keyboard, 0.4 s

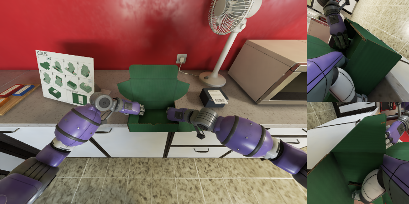R 113 478 365, 7 68 73, -100 2 8, 0, tips 12 33 125, 20 45 124, 4 48 123, -13 48 121. L -103 472 364, 1 89 46, -100 1 0, 40, tips 15 -19 124, 21 -78 125, 4 -72 126, -12 -70 122. Base. Head 0 46. Camera 1385, 0 72 69, 100 0 0

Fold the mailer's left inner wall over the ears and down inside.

L> a5 r2 s1 e2 l4 x17 thumb 1 -11 -2 index 0 8 -1 middle 0 0 -1 ring 0 1 0
